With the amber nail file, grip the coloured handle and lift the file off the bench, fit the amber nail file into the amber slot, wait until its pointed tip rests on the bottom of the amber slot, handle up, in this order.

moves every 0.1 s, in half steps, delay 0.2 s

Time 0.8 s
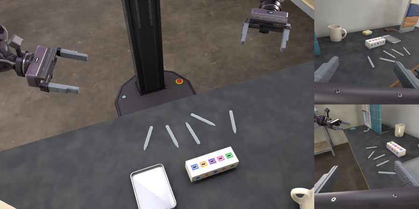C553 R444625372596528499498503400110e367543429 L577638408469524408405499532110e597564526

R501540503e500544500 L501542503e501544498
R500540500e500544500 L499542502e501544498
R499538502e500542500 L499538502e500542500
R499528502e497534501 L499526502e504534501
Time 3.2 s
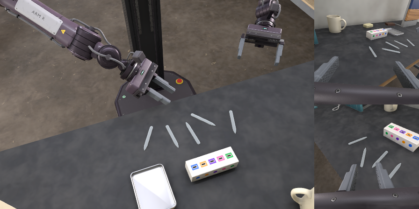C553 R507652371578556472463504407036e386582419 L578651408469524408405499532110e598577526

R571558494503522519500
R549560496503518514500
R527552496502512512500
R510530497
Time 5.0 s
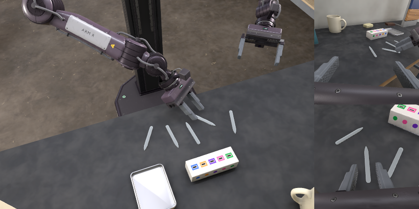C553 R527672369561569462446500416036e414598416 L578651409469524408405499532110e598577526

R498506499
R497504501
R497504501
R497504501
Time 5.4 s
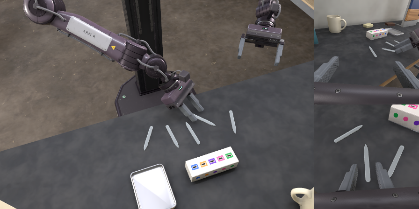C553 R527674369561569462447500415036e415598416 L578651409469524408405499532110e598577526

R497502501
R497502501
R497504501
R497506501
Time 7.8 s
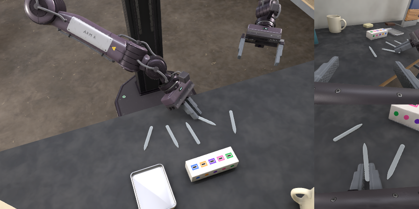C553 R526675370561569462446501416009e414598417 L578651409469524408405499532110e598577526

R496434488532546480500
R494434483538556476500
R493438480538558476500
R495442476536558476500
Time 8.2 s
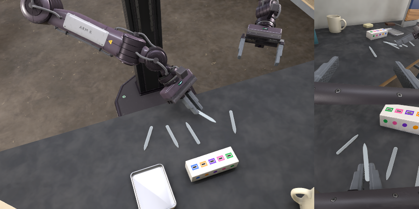C553 R526664368559570459432516429009e412599418 L578651409469524408405499532110e598577526

R496448473536558474500
R495454470535558473500
R493456469533558472500e533526531
R494460467533558472500e539526533
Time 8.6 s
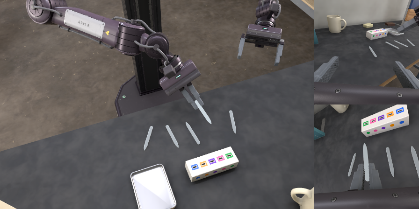C553 R525652363553571455415546473009e414602423 L578651409469524408405499532110e598577526

R494466467531558472500e544522529
R495472465529558471500
R493476463530558469500
R493478463528558468500
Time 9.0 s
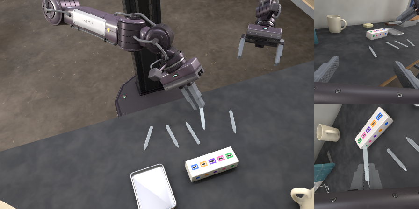C553 R524642354547572450430565529009e424609431 L578651409469524408405499532110e598577526

R495480464526560467500
R495486464525560469500
R495488464524558467500
R497492464522558466500
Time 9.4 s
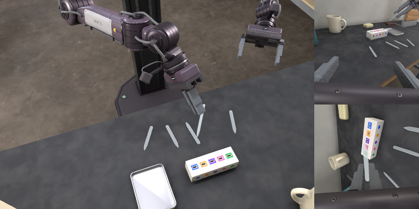C553 R524638346541573445469567567009e434611434 L578651409469524408405499532110e598577526

R499496465522558466500
R499500465521558465500
R498502467519560464500
R499506470519560463500
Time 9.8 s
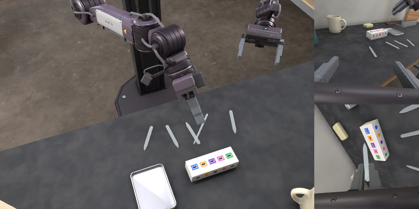C553 R524637339536573442513557581009e441610435 L578651409469524408405499532110e598577526

R500508472518558462500
R502512475516558461500e540486492
R501516477516560461500e525486482
R503518477514558460500e518486477
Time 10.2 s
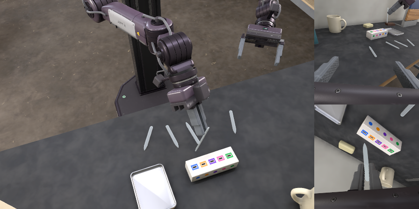C553 R524639331529573438567531567009e453608435 L578651409469524408405499532110e598577526

R501522481512554464500e515486478
R500526485508534475500e516488483
R499528487503514488500
R499518493501504496500
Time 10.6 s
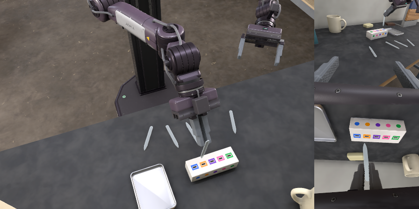C553 R525644326522572435593505538009e456606432 L578651408469524408405499532110e598577526

hold
hold
hold
hold
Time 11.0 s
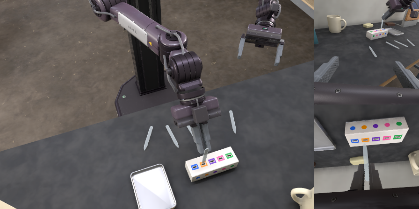C553 R525648324522572434595500531009e457605431 L578651409469524408405499532110e598577526

R495498502
hold
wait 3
R501504503
R503508503
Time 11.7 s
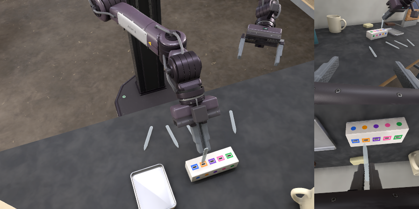C553 R525648324522572435595500531009e457605431 L578651409469524408405499532110e598577526

R501506503
R499504502
R497506501
R497506501
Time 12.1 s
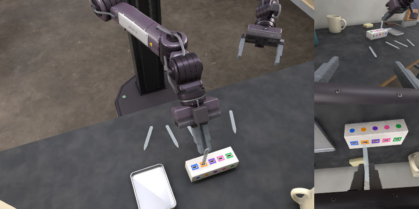C553 R526649325522572435595500531009e458605431 L578651409469524408405499532110e598577526

R497508501
R497508501502500501500
R497508501
R497508501
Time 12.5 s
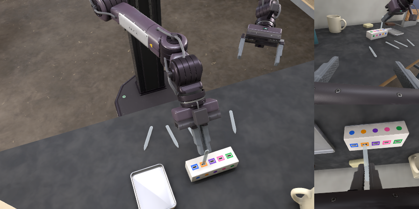C553 R526651325522572435595500531009e458605431 L578651409469524408405499532110e598577526

R497510503
R497508501
R497510501
R497508501e493498491
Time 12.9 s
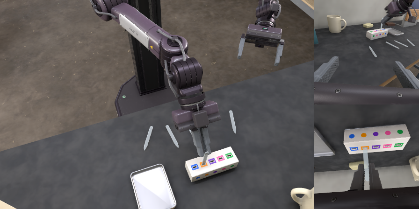C553 R526654325521573435595500531009e458604430 L578651409469524408405499532110e598577526

R497508503e489498489
R496510500e493498491
R497510501e500496494
R497506501
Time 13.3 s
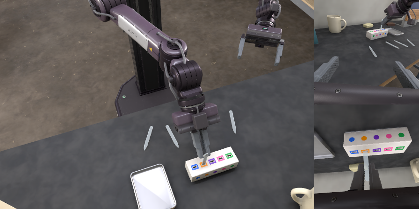C553 R526656325521573435595500531009e457604429 L578651409469524408405499532110e598577526

R497504503
R497504501
R497504501
R497504501
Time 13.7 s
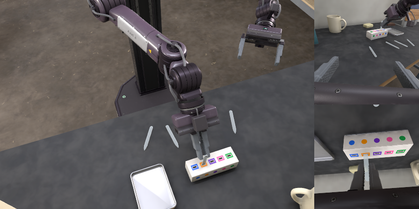C553 R526658324521573435595500531009e457604429 L578651409469524408405499532110e598577526

hold
R497498501
hold
hold
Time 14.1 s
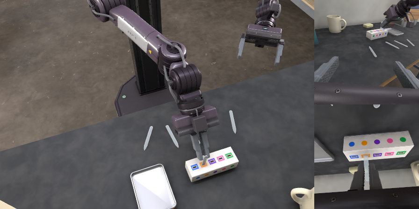C553 R525659324521573435595500531009e457604429 L578651409469524408405499532110e598577526

hold
hold
hold
R497498503500500500527
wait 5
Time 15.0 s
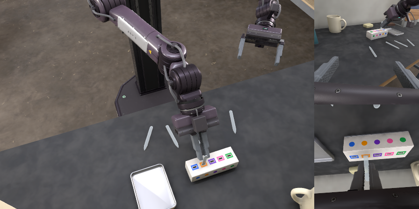C553 R525659324521573435595500531009e457604429 L578651409469524408405499532110e598577526

hold
hold
R499494504
R494480515
R490464526
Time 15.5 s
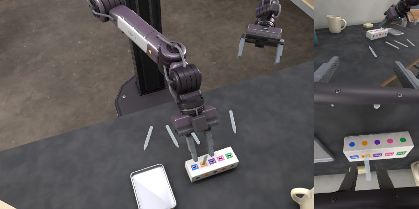C553 R525659325521573435595500531036e457604429 L578651409469524408405499532110e598577526

R487452533
R485446537
R485444537
R487444533
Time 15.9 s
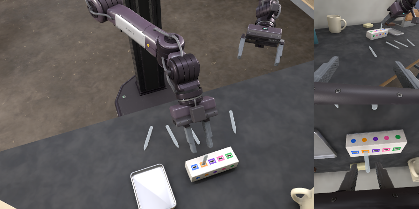C553 R524652329521573435595500532036e453607433 L578651409469524408405499532110e598577526

R487444533
R487450532
R493470519
R496490505
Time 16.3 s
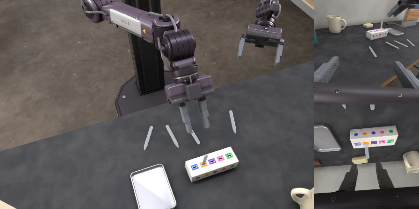C553 R521640337521573435595500532036e448610436 L578651409469524408405499532110e598577526

hold
hold
hold
hold
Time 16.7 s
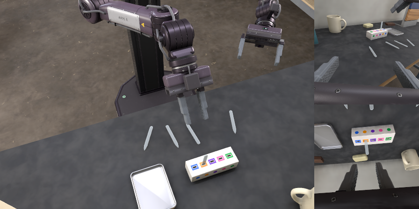C553 R521636339521573435595500531036e446610436 L578651409469524408405499532110e598577526

hold
hold
hold
hold
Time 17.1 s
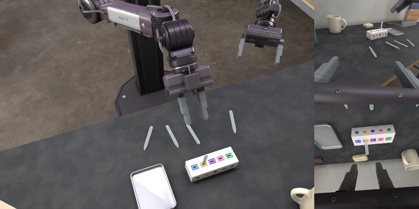C553 R521636339521573435595500531036e446610436 L578651409469524408405499532110e598577526

hold
hold
hold
hold
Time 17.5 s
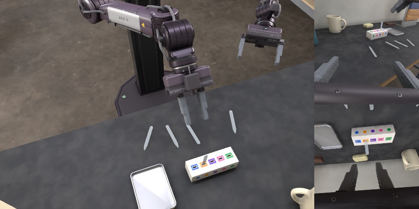C553 R521636339521573435595500531036e446610436 L578651409469524408405499532110e598577526

hold
hold
hold
hold
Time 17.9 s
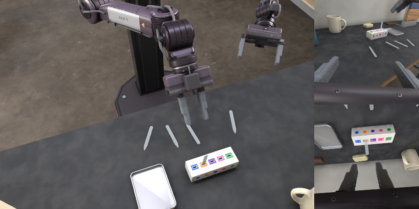C553 R521636339521573435595500531036e446610436 L578651409469524408405499532110e598577526

hold
hold
hold
hold
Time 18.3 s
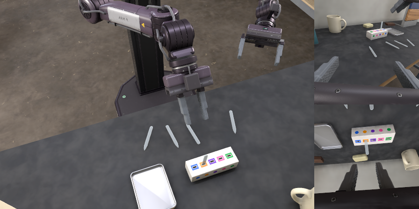C553 R521636339521573435595500531036e446610436 L578651409469524408405499532110e598577526

done
